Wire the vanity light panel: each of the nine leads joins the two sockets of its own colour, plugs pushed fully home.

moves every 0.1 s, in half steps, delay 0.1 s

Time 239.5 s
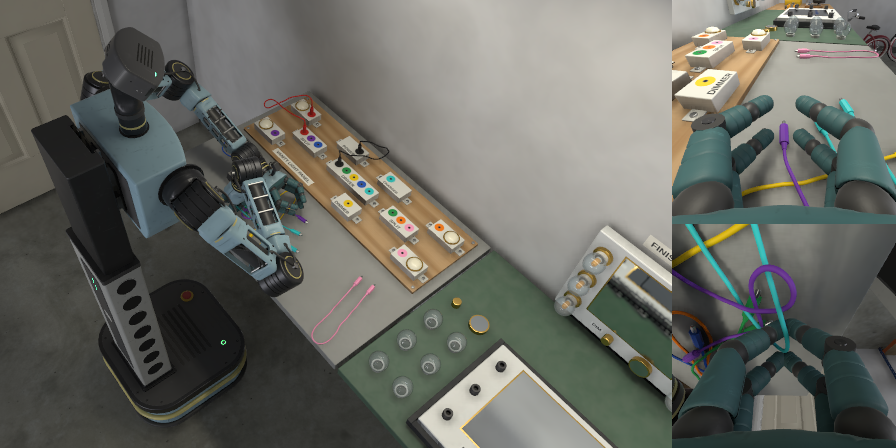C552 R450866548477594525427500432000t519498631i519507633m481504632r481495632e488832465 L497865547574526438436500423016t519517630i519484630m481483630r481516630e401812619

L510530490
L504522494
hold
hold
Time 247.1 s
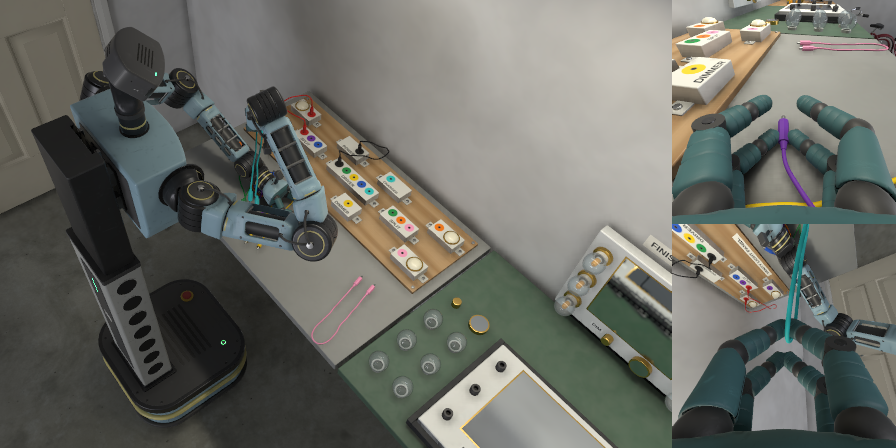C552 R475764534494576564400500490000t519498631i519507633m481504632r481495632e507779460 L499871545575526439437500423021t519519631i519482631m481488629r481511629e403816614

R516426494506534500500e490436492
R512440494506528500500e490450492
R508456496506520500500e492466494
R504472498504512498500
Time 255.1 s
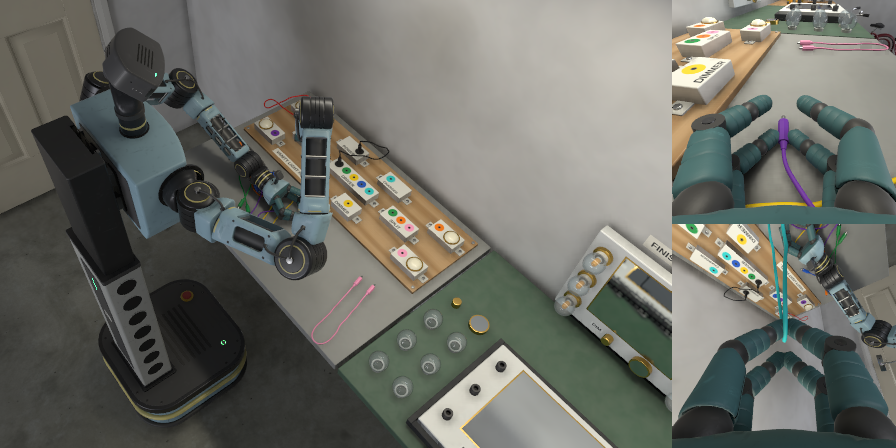C552 R508770523496583556400499493000t519498631i519507633m481504632r481495632e499780441 L499871545575526439437500423021t519519631i519482631m481488629r481511629e403816614

R596572469484482496500
R594576471484482496500
R588584473484480494500
R578592477484480494500
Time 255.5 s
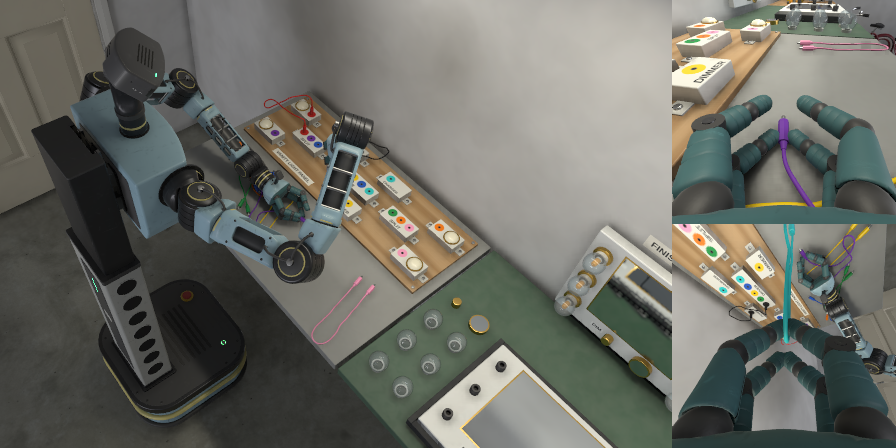C552 R525783517490588547402499482000t519498631i519507633m481504632r481495632e500783441 L499871545575526439437500423021t519519631i519482631m481488629r481511629e403816615

R562602481484478494500
R542610486486478494500
R514614488490480494500
R486616486492480496500
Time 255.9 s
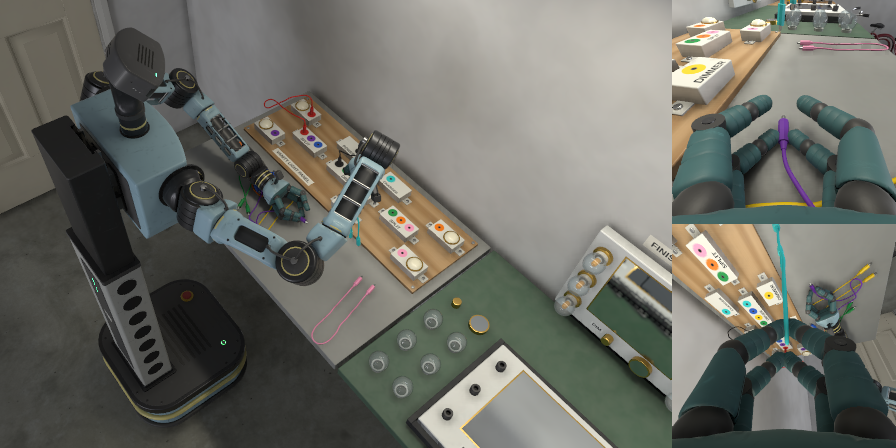C552 R536799514487591539405499470000t519498631i519507633m481504632r481495632e500785441 L499871545575526439437500423021t519519631i519482631m481488629r481511629e403816615

R460608476496482496500
R440600469496482498500
R426590461498484498500
R418582457498486500500
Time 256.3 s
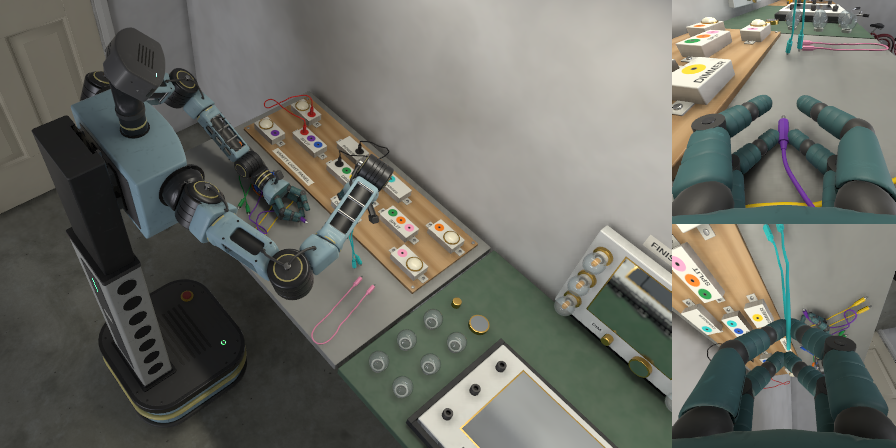C552 R531818511485593534409500459000t519498631i519507633m481504632r481495632e494785433 L499871545575526439437500423021t519519631i519482631m481488629r481511629e403816615

R411576455500488500500
R411574453502488502500
R411578453502486502500
R415582455502486502500
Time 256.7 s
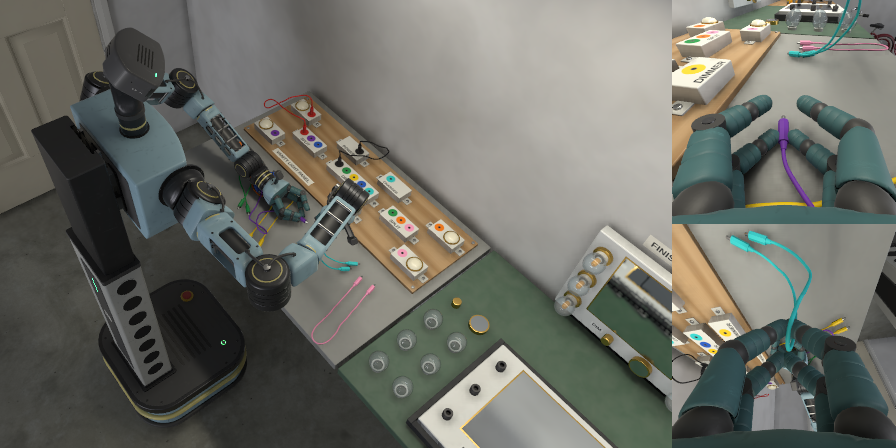C552 R515834502482593533413500451000t519498631i519507633m481504632r481495632e480774421 L499871545575526439437500423021t519519631i519482631m481488629r481511629e403816614

R420586457502486502500
R424588461504486504500
R430590463504486504500
R436590465504488504500
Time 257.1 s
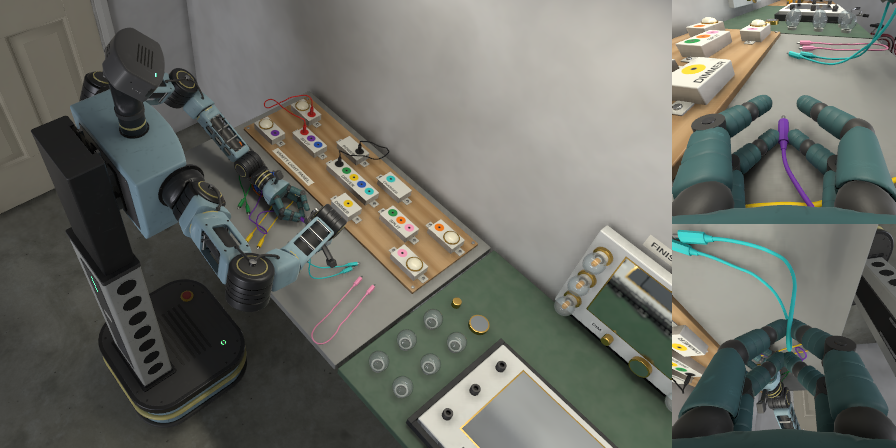C552 R502850495478592533417500444000t519498631i519507633m481504632r481495632e474769418 L499871545575526439437500423021t519519631i519482631m481488629r481511629e403816614

R444582471502488502500
R452572475502490502500
R462558480502492502500e508516502
R470546484502494502500
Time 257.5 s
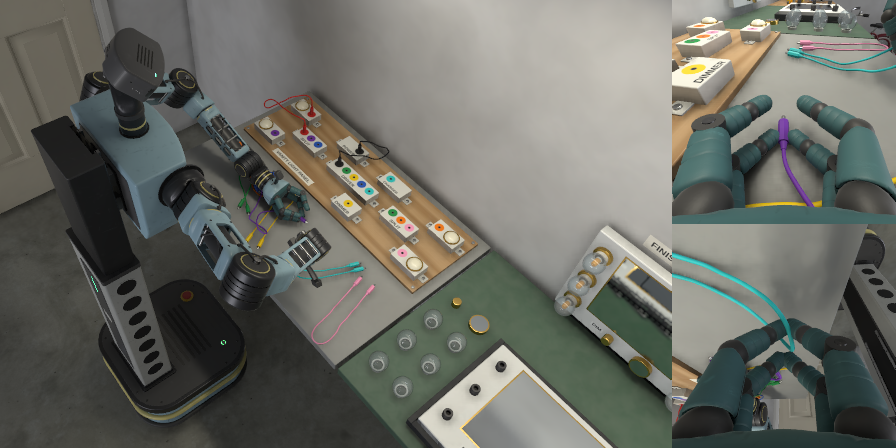C552 R493864490474591533421500439000t519498631i519507633m481504632r481495632e475769419 L499871545575526439437500423021t519519631i519482631m481488629r481511629e403816614

R478532490
R484520492500496500500
R490510496
hold
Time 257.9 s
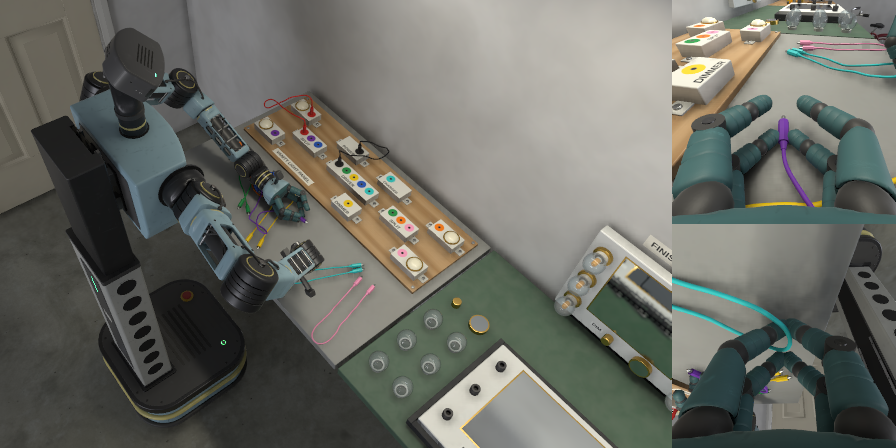C552 R489870488473590533423500437000t519498631i519507633m481504632r481495632e475771419 L499871545575526439437500423021t519519631i519482631m481488629r481511629e403816614

R498500500
hold
hold
hold
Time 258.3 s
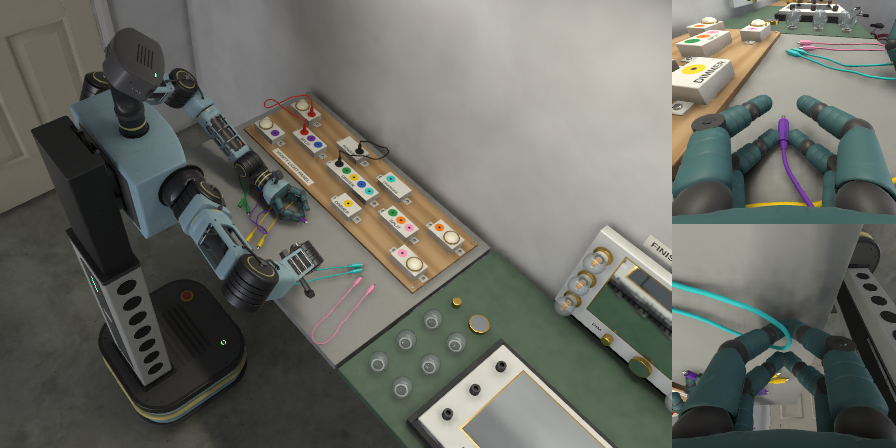C552 R489870488472590533423500436000t519498631i519507633m481504632r481495632e475771419 L499871545575526439437500423021t519519631i519482631m481488629r481511629e403816614

hold
R500498500
hold
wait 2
Ri500454458m500457459r500544459 L496490500
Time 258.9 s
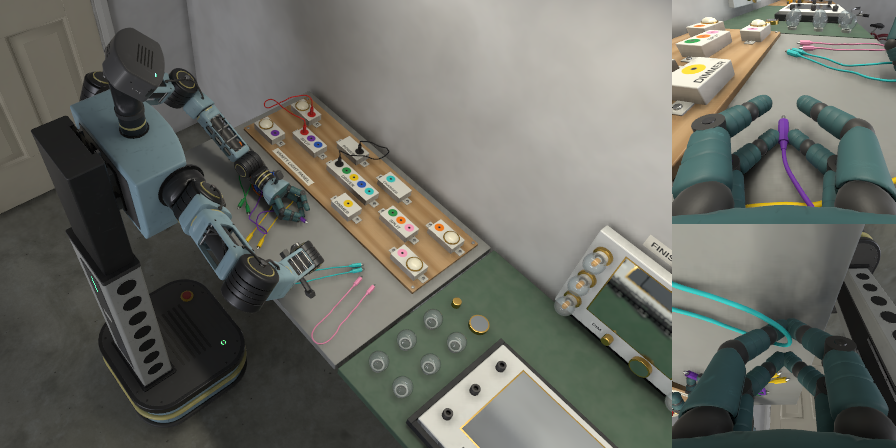C552 R489870488472590533423500436000t519498631i519507633m481504632r481495632e475771419 L499871545575526439437500423021t519519631i519482631m481488629r481511629e403816614

Rt500520486i500465473m500467474r500533474 L494478502500498500500
Rt500497497i500492492m500495493r500506493 L492454504502496502500
Rt500480500i500514498m500517499r500484499 L490434506502496504500
Rt500480500i500518499m500519499r500481499 L486408508504496504500
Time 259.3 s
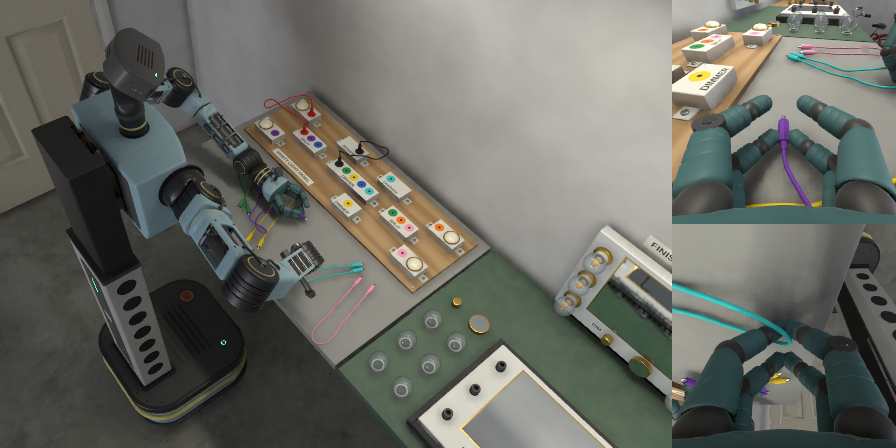C552 R489870488472590533423500436000t519495630i519506631m481506631r481494631e475771419 L498866545575527440438500422021t519519631i519482631m481488629r481511629e401816616

Ri500517501m500517501 L484390512504496504500
L480378520504494506500
L480372524504494506500e464502514
R498492500 L482370526504494506500
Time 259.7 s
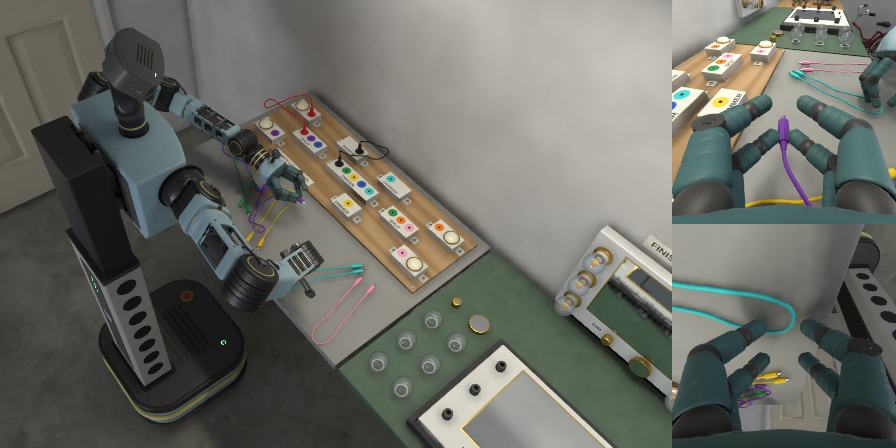C552 R489870488472590533423500436030t519477631i519523631m481523631r481477631e475771419 L496848548576531443440499420021t519519631i519482631m481488629r481511629e389824618

R500482498 L484368524504496504500
R502462496 L484368522504496504500
R504444494 L484368520504494504500
R508422490500502498500 L486368516504492504500e520444524
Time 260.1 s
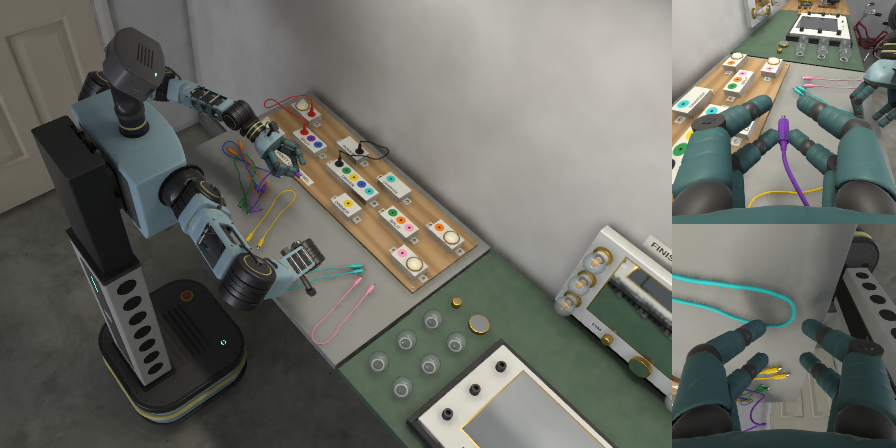C552 R490866487473590533423500436031t519476631i519524631m481524631r481476631e474769418 L494825552576536446442500418021t519519631i519482631m481488629r481511629e387819622

R516406488498504498500 L488368514502492504500e526436522
R524394486496508496500 L494368512502490504500
R532388484494512496500 L498368510502490502500
R538388484490514494500 L502368508502486502500
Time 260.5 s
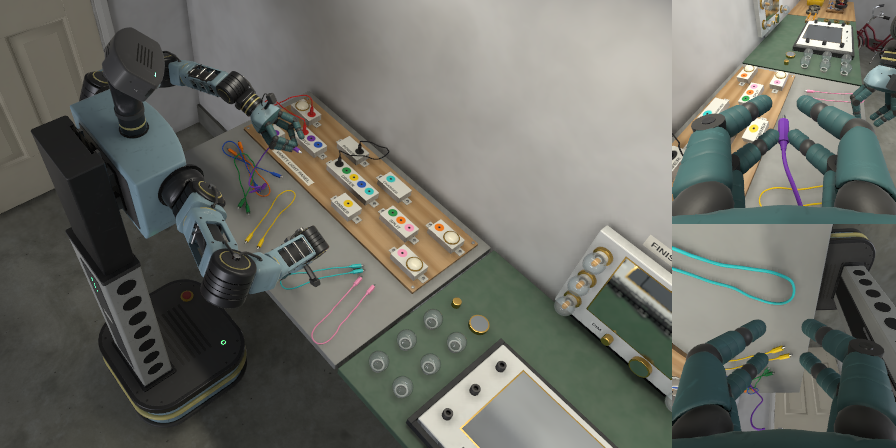C552 R494848485476592532420501440031t519476631i519524631m481524631r481476631e463762415 L492800555578539452448500415021t519519631i519482631m481488629r481511629e393806626

R544388481488518494500e466486494 L504366504500486500500
R550390481486520492500 L506366502500484500500
R554392481486524492500 L510366500500482498500
R558394481484526490500 L512368500500482500500e548416481
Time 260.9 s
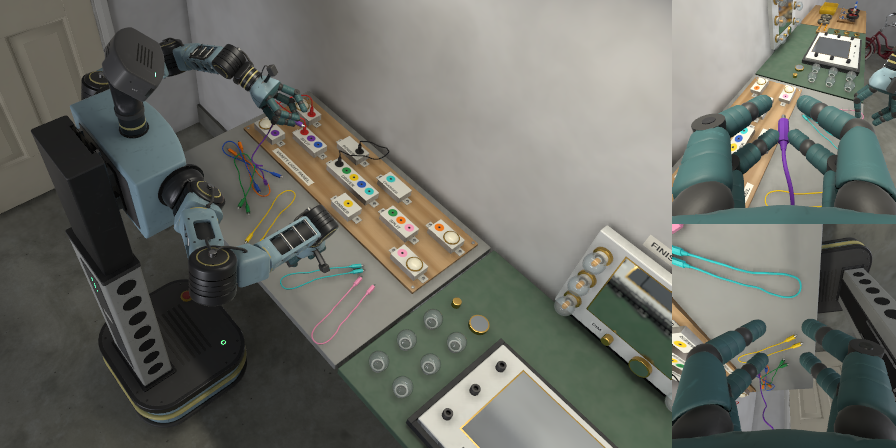C552 R502831482483595528415500448031t519476631i519524631m481524631r481476631e458759415 L494780556582540458454500411021t519519631i519482631m481488629r481511629e399797625

R558396481484526490500e504498502 L512370498500482498500e542410478
R558400483484526492500e522490510 L510376500500482498500e536410474
R554404483484524494500 L508384498500484498500e530418472
R548418487486520494500 L506402498498486498500e524428472
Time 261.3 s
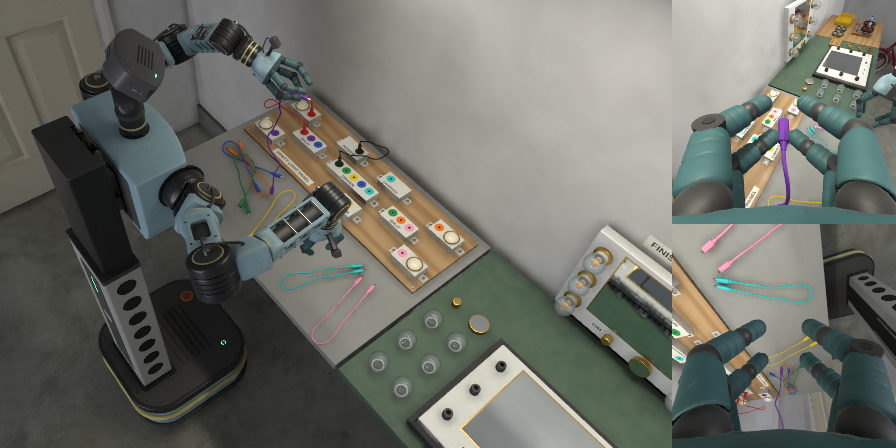C552 R513812478492598519407500463031t519476631i519524631m481524631r481476631e460757416 L497756556586540468465500406021t519519631i519482631m481488629r481511629e408778620

R538432490488516496500 L504422498498490498500e518446476
R528452494490512496500 L502442500500492498500
R516468496494508498500 L500462502
R508484498496506498500 L498480500
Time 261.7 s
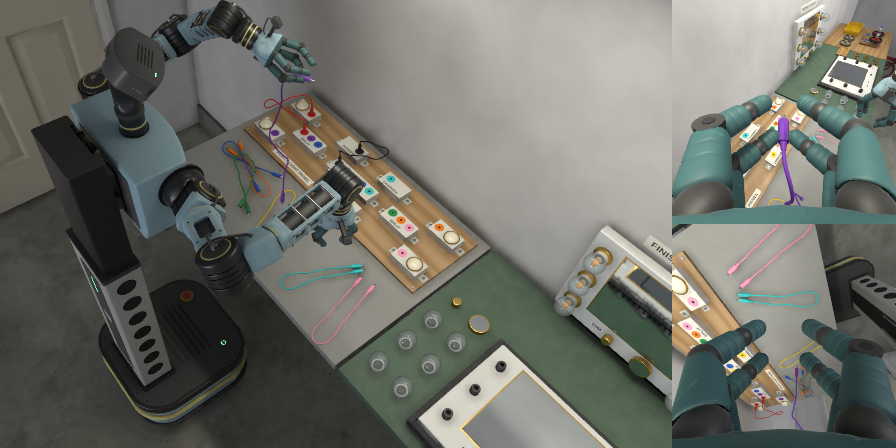C552 R519802476496599514404500470031t519476631i519524631m481524631r481476631e464756418 L498745556588539472470500405021t519519631i519482631m481488629r481511629e411770617

hold
hold
hold
R496498500
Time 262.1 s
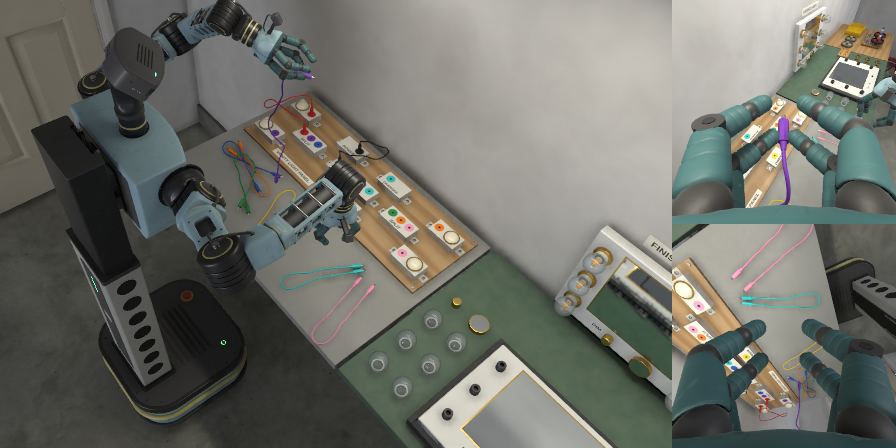C552 R520802476496599513404500472031t519476631i519524631m481524631r481476631e465755419 L498744556588539473470500405021t519519631i519482631m481488629r481511629e411769617

hold
hold
hold
hold
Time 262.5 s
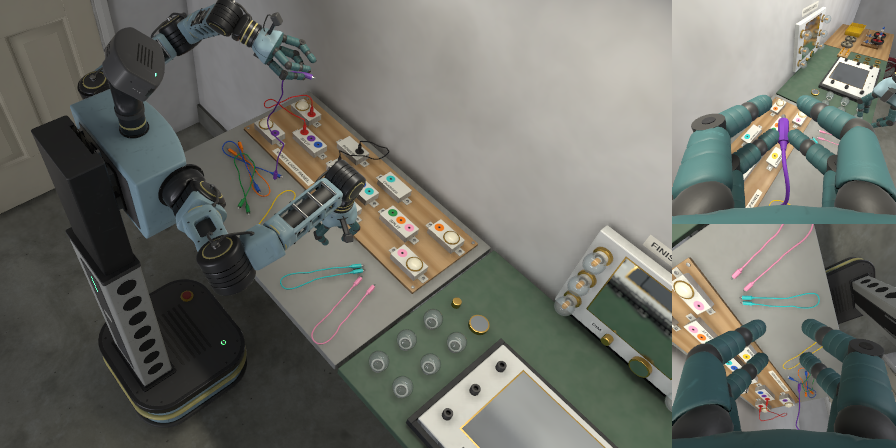C552 R520802476496599513404500472031t519476631i519524631m481524631r481476631e465755419 L498744556588539473470500405021t519519631i519482631m481488629r481511629e411769617

hold
hold
hold
hold
